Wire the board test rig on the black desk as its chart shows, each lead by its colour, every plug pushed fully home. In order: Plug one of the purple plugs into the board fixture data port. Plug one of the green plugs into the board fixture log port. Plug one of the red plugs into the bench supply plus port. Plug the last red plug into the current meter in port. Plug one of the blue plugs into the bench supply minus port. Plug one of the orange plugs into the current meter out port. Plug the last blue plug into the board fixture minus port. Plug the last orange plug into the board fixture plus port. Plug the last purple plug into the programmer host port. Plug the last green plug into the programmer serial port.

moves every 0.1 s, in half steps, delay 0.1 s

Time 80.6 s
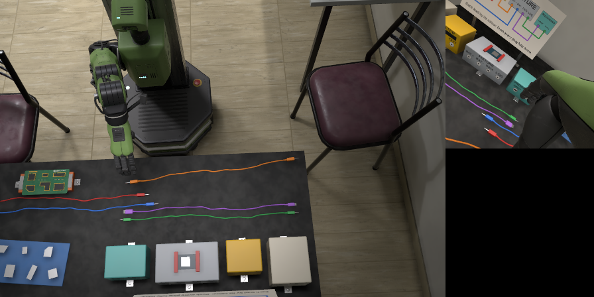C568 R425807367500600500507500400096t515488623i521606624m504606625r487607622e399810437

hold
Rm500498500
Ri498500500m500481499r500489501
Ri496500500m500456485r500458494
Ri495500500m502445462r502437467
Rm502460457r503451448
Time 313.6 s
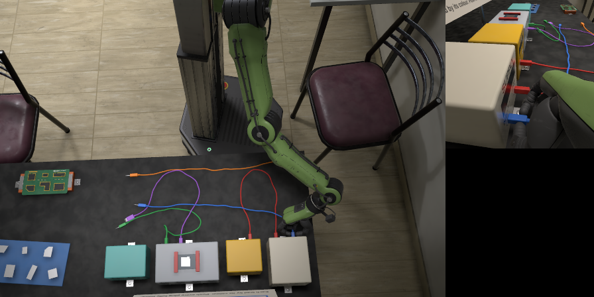C568 R553858314502585447401510511007t517531606i518563607m507543570r490541563e526793383

R510476540502474506500t500500499i500501500
R512484541504466505500i500499500
R515490541505462504500
R515492541507462502500
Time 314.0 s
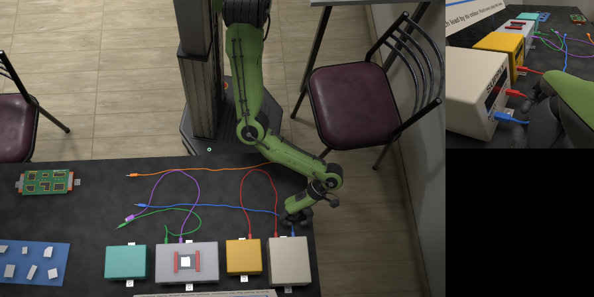C568 R555853322507585448400506496012t517528606i517566608m507543574r490540566e517796384

R515494541507460502500
R517496540507460502500
R518498541507462500500
R519498543507462500500
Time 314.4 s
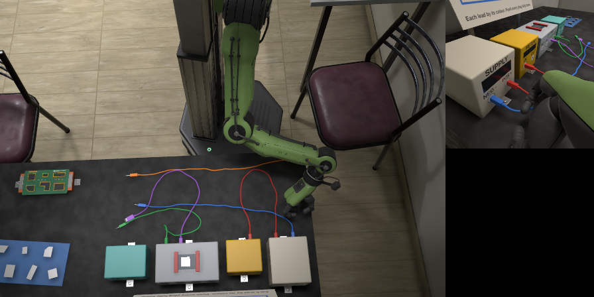C568 R559852331519588456405505468011t517528606i517566608m507543574r490540566e507797386

R519500543507462500500
R519500543507460500500
R520500545506460498500
R520500545506462498500
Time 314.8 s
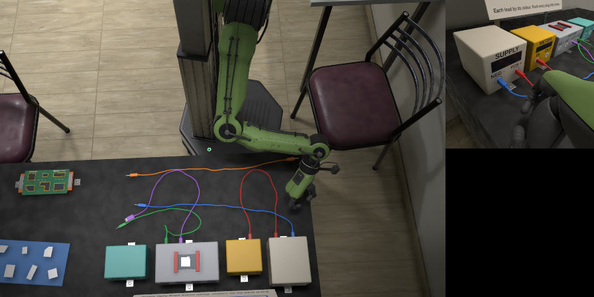C568 R564851341532589468420507440011t517528606i517566608m507543574r490540566e497797388

R521502546506462498500
R521504546506462498500
R520504547505460496500
R521504549505460496500
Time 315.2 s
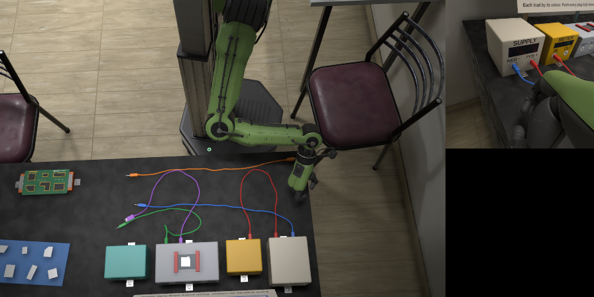C568 R568852350539590480437510423011t517528606i517566608m507543574r490540566e493797389

R522504551505460496500
R525506551505462496500
R523506552505462496500
R525504554504462495500
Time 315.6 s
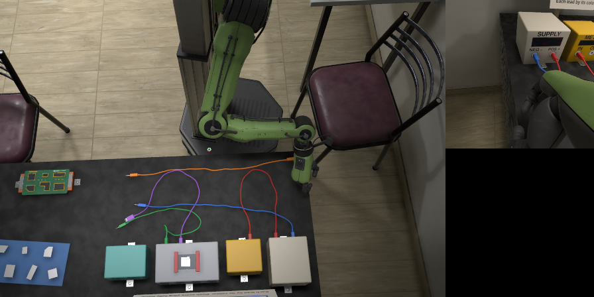C568 R572852360544590495461514409011t517528606i517566608m507543574r490540566e487797391

R526504556504460495500
R527504557502460493500
R525506558501460494500
R526506560500462493500
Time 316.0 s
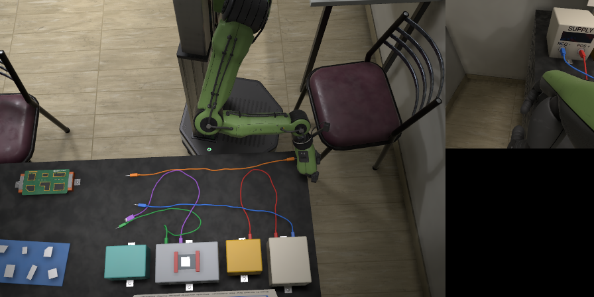C568 R578853372547588510489517402011t517528606i517566608m507543574r490540566e484798395

R529504563500462493500
R530504568499462491500
R532504571497462492500
R533504575496464491500
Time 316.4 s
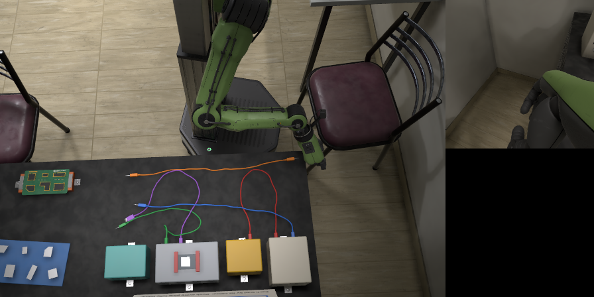C568 R584854385546586522517516403011t517528606i517566608m507543574r490540566e483802402

R533500575496468491500
R526500563500480493500
R519498546503492498500
R511500525503498500500
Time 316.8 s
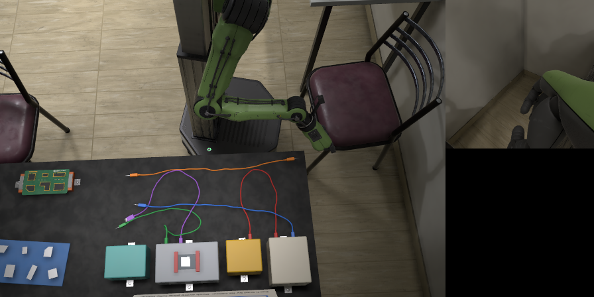C568 R590854401546584531539512409011t517528606i517566608m507543574r490540566e485809415

hold
hold
R498500501
hold
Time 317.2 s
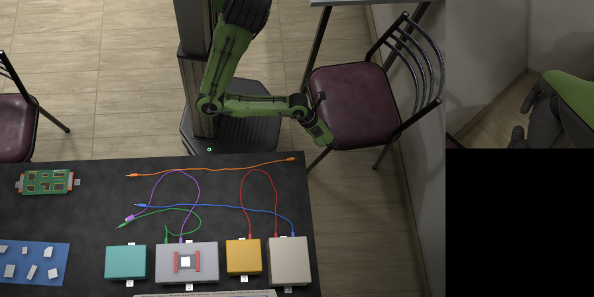C568 R591854403545584532539513409011t517528606i517566608m507543574r490540566e485809416

hold
R498500501
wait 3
B500500499
B500500493
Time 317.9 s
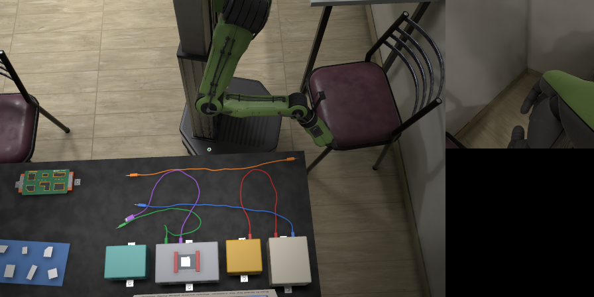C568 R591854403545583532539514409011t517528606i517566608m507543574r490540566e485809416

B500500484
B500500474
B500500466
B500500458
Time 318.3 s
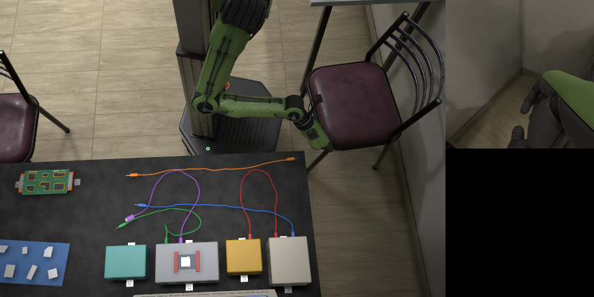C568 R587854399547583529534514407011t517528606i517566608m507543574r490540566e482809417

B500500450
R497500500 B500500443
B500500437
B500500431
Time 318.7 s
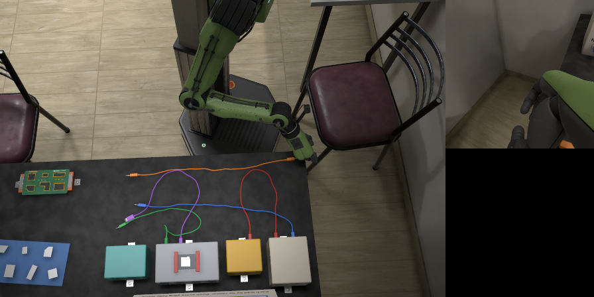C568 R570854385551583521518514403011t517528606i517566608m507543574r490540566e469809422

B500500426
B500500422
B500500419
B500500416
